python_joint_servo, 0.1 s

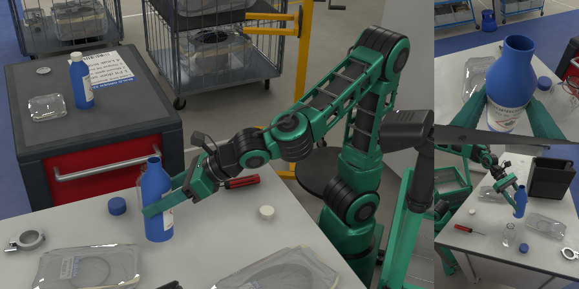R joints -48 -5 19 117 38 20 28, 656 347 1150, 76 28 -59, 25 -96 -13, 64. Camera 169 1099 1951, 32 -74 -59, -92 -39 0
arm.servo_j([-0.841, -0.084, 0.332, 2.048, 0.662, 0.341, 0.483])
arm.gripper.move(0.064)

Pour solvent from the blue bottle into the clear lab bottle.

arm.servo_j([-0.813, -0.108, 0.287, 2.037, 0.539, 0.356, 0.605])
arm.gripper.move(0.054)
